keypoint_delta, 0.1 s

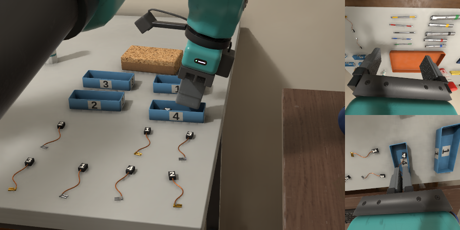R 20 394 757, -26 97 4, 15 0 99, 6. L -477 187 665, 0 100 0, -94 0 34, 94. Camera 432, -1 49 87, 100 2 0

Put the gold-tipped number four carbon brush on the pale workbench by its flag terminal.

R500510499499500496501500504
